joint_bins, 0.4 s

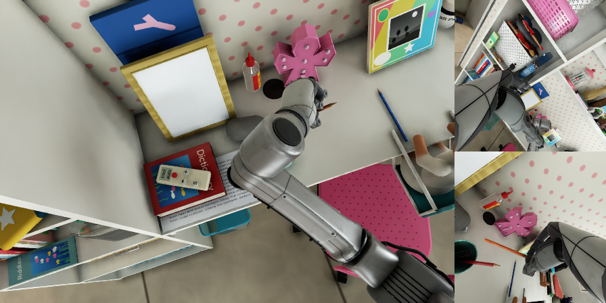R joints 27 21 14 82 -40 -99 27, 548 -617 981, -43 -35 -83, 48 -87 12, 0, tips 18 43 123, 19 58 124, 7 49 68, -11 46 60. L joints 58 35 -7 103 -100 73 -91, 587 11 1405, -17 -97 -18, -96 12 27, 104, tips 9 10 133, 25 -112 135, 7 -113 135, -11 -113 131. Torso joints 814. Camera 493 -305 1618, 27 -23 -94, -88 -46 -14

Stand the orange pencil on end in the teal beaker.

139 128 101 113 117 115 95 0 128 128 128 128 129 128 128 128 128 128 128 128 128 128 128 128 128 128 128 255 128 128 128 128 128 128 128 128 128 128 128 128 128
